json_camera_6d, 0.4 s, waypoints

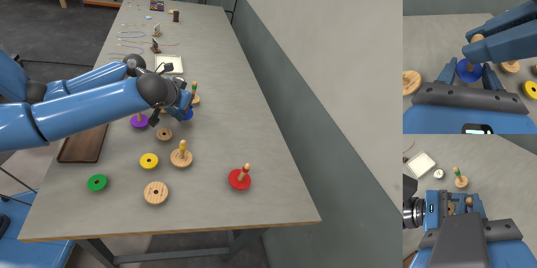R -49 -118 668, 28 -10 96, 88 42 -21, 18. L -57 -78 713, 73 66 18, -42 64 -64, 58. Camera 558, 14 -65 -74
{"right": {"position": [-0.049, -0.118, 0.668], "rotation": [0.384, -0.901, -0.203, 0.881, 0.423, -0.211], "gripper": 0.018}, "left": {"position": [-0.057, -0.078, 0.713], "rotation": [0.536, -0.392, -0.748, -0.424, 0.641, -0.640], "gripper": 0.058}}

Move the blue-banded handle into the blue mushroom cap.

{"right": {"position": [-0.048, -0.120, 0.667], "rotation": [0.381, -0.901, -0.209, 0.881, 0.422, -0.213], "gripper": 0.042}, "left": {"position": [-0.059, -0.075, 0.714], "rotation": [0.540, -0.388, -0.747, -0.426, 0.640, -0.640], "gripper": 0.048}}
